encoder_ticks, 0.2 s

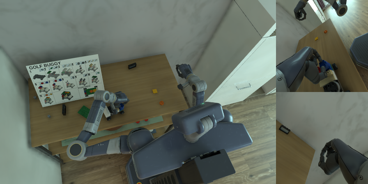R joints 15 24 -10 125 9 -81 -3, 521 -207 151, 50 0 -87, 86 9 50, 0, tips 17 40 105, 20 51 108, 7 44 67, -10 42 60, -22 40 55. L joints 76 82 -84 107 111 -72 -48, 394 221 82, 0 0 -100, -24 97 0, 7, tips 18 -30 107, 18 -62 108, 7 -44 67, -10 -41 60, -21 -40 54. Torso joints 431. Base. Camera -117 363 1268, 43 -20 -88, -28 -96 9
2215,2318,1929,3474,2154,1122,2008,0,17,40,105,20,51,108,7,44,67,-10,42,60,-22,40,55,2908,2983,1089,3264,3313,1229,1498,7,18,-30,107,18,-62,108,7,-44,67,-10,-41,60,-21,-40,54,431,0,0,2048

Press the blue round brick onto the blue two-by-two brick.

2215,2318,1929,3474,2154,1122,2008,0,18,42,106,19,50,107,7,44,67,-10,42,60,-21,40,54,2907,2978,1090,3247,3318,1214,1471,4,17,-32,105,19,-57,106,7,-44,68,-10,-41,60,-21,-40,54,431,0,0,2048
